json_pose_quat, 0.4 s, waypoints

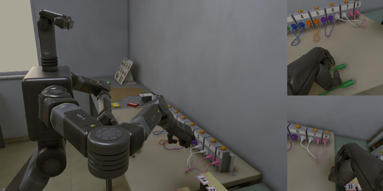R 471 -270 192, 11 30 -95, 94 -34 0, 12, tips 18 27 106, 17 66 108, 6 43 74, -10 40 66, -22 39 59. L 343 10 15, 2 -47 -88, -100 -5 0, 10, tips 18 -29 106, 18 -65 107, 7 -43 74, -10 -40 66, -21 -39 60. Base. Camera 69 -983 652, 31 90 -30, 95 -32 1
{"right": {"position": [0.471, -0.270, 0.192], "rotation": [0.094, -0.808, -0.566, -0.131], "gripper": 0.012, "thumb": [0.018, 0.027, 0.106], "index": [0.017, 0.066, 0.108], "middle": [0.006, 0.043, 0.074], "ring": [-0.010, 0.040, 0.066], "little": [-0.022, 0.039, 0.059]}, "left": {"position": [0.343, 0.010, 0.015], "rotation": [0.169, 0.705, -0.667, 0.176], "gripper": 0.010, "thumb": [0.018, -0.029, 0.106], "index": [0.018, -0.065, 0.107], "middle": [0.007, -0.043, 0.074], "ring": [-0.010, -0.040, 0.066], "little": [-0.021, -0.039, 0.060]}, "base": [0.000, 0.000, 0.000]}

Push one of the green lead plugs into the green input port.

{"right": {"thumb": [0.018, 0.028, 0.106], "ring": [-0.010, 0.040, 0.065], "little": [-0.021, 0.039, 0.058]}, "left": {"position": [0.348, 0.009, -0.006], "rotation": [0.167, 0.706, -0.665, 0.176], "gripper": 0.007, "thumb": [0.018, -0.031, 0.106], "index": [0.018, -0.062, 0.107], "little": [-0.021, -0.039, 0.059]}}
